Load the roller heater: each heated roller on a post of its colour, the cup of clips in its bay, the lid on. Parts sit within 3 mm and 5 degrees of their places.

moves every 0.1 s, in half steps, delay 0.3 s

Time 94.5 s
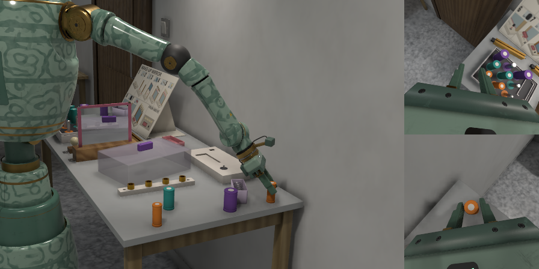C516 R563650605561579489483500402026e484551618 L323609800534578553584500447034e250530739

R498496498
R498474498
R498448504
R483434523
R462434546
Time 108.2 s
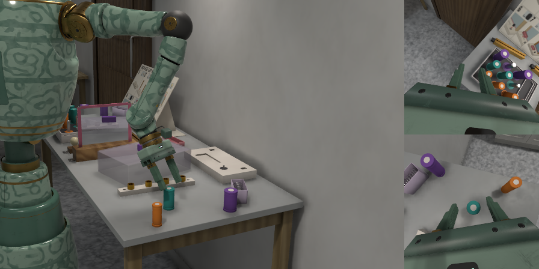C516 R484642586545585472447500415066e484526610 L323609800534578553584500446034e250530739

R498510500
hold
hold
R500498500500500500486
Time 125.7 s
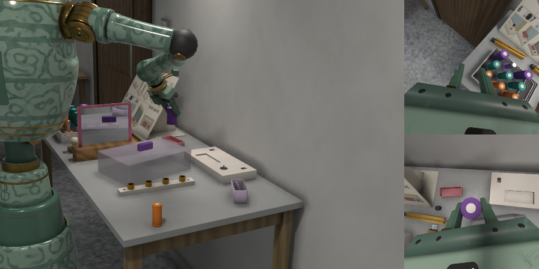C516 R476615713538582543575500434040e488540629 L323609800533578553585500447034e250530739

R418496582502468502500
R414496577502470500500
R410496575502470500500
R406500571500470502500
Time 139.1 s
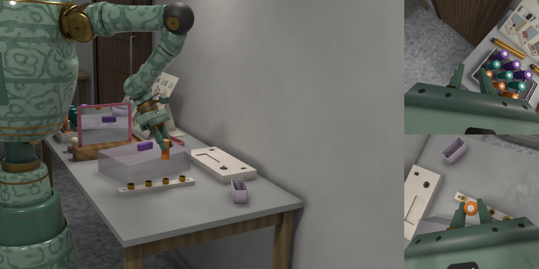C516 R478625631548585477458500409026e485520613 L323609800534578553584500447034e250531739

R502480616502472500500
R502480616502470500500
R502482616502470500500
R502482616502468500500
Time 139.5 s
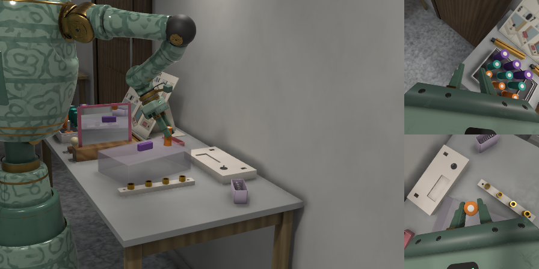C516 R478620656551585487477499403026e487529617 L323609800534578553585500447034e250531739

R500482614502468500500
R492480617500468500500
R482482615500468500500
R470484612502466500500e492544569
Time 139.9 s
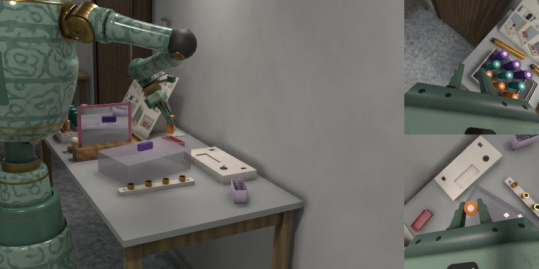C516 R479616681553585500500500400026e488540625 L323609800533578553585500447034e250531739

R457486606502466500500 Le502494502
R441486599502466500500
R426490588502466500500
R414494577502464500500
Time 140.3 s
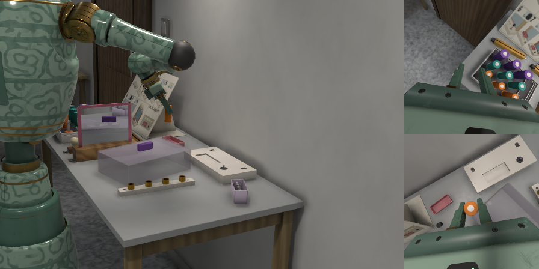C516 R474612706551585512524499403026e487551638 L323610800533578553585500447034e250531739

R403498565500464502500
R395500554500464502500
R390500542500464500500
R388502534502464500500
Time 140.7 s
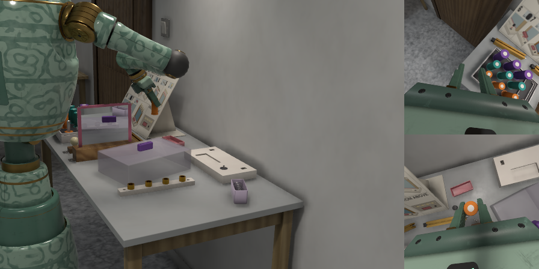C516 R457610724547585525549500413026e481560654 L323610800533578553584500447034e250530739

R387504528502464502500
R387504526500464502500
R385502528500464502500
R385504526500466502500
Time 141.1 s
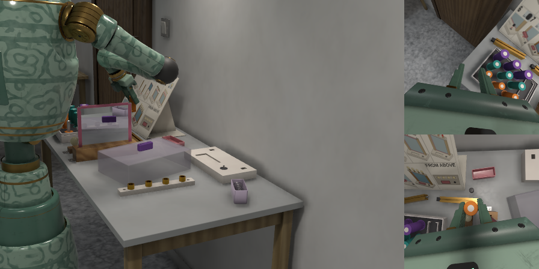C516 R433610733538585537570500428026e472568668 L323610800533578553585500447034e250530739

R385504526500466502500
R385504528500464500500
R385506528500466500500
R383510526500466502500
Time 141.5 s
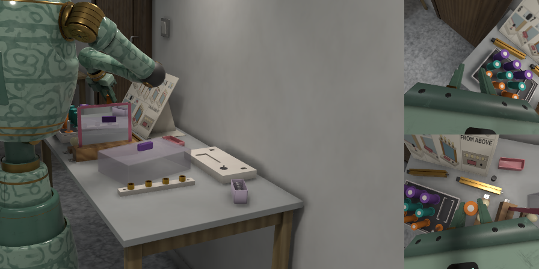C516 R408611739527585545586500449026e460573680 L323609800533578553585500447034e250530739

R387514526502466502500
R393522524502468502500
R401534521500470502500
R425540516500476502500
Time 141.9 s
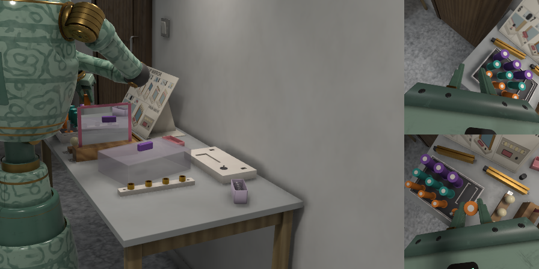C516 R384613745515585550596499472026e445576691 L323610800534578553585500447034e250530739

R456540508500482502500
R482532503500490502500
R498516500500496502500
hold
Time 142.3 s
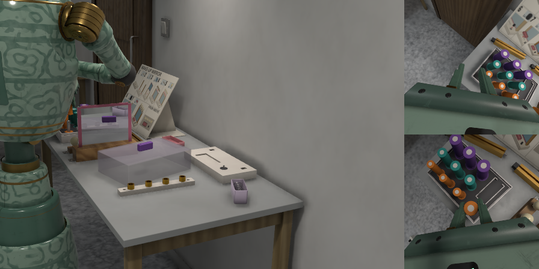C516 R365620749505585553600499492026e432576697 L323610800534578553585500447034e250530739

hold
hold
hold
R502506502
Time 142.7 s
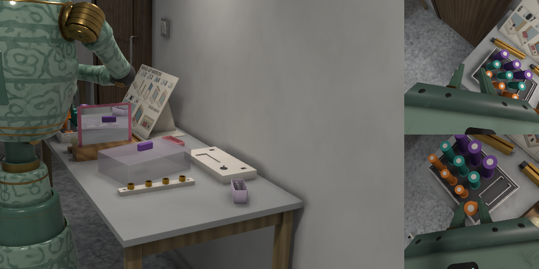C516 R363624749503585553600500495026e431577696 L323609800534578553584500446034e250530739

R502514502
R500518500
R500520500
R500526500
R500532498
R500540498
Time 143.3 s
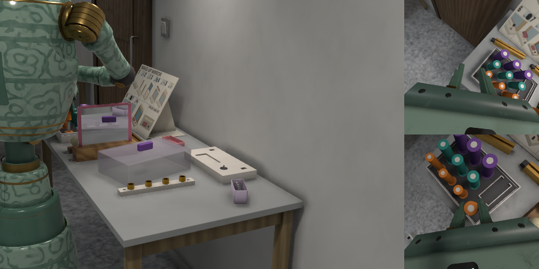C516 R364626750503585553600500495026e431578696 L323610800534578553584500447034e250530739

R500542498
R500532498
R500520498
R500512498
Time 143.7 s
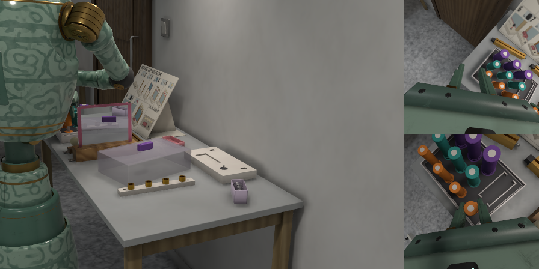C516 R364633750503585553600500495026e430579695 L323609800534578553584500447034e250530739

R500506500500500500510
R500502500500500500507
hold
hold
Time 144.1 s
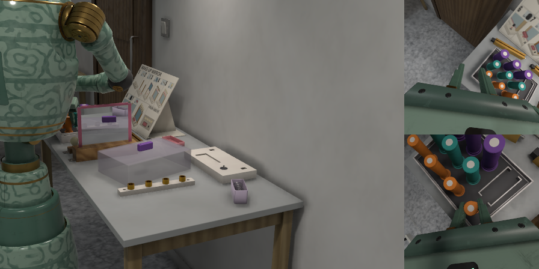C516 R364639750503585553600500495027e429581694 L323609800534578553584500446034e250530739

hold
hold
hold
hold
R502494498
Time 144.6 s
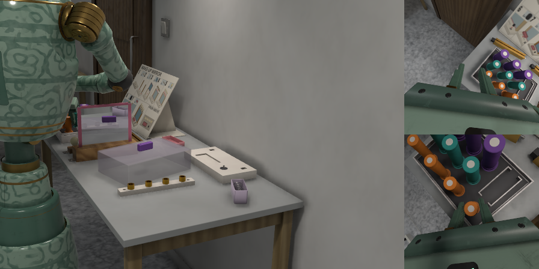C516 R364639750503585553600500495034e429581694 L323610800534578553584500446034e250530739

R502474498
R502448500500502500500
R506420500498510500500
R516402499498518500540
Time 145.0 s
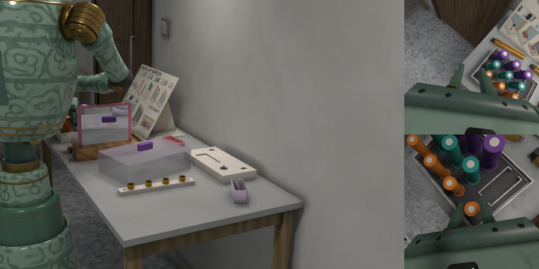C516 R364638750503585553600500495034e429581694 L323609800534578553584500446034e250530739

R540404494498526500500
R566414491498532500500
R587434487496536500500
R601452485496538498500
